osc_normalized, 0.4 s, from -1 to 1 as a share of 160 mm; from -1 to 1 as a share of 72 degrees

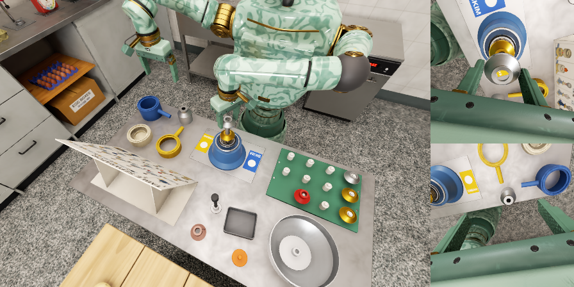R 440 -332 324, -1 1 -100, 0 -100 -1, 110. L 465 -61 222, 0 0 -100, 87 -50 0, 57. Base. Camera 900 115 758, -50 -27 -82, -42 90 -4

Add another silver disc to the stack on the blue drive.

[0.000, 0.000, 0.000, 0.000, 0.000, 0.000, -1.00, -0.001, -0.007, -0.207, 0.000, 0.000, 0.000, 0.15, 0.000, 0.000, 0.000]
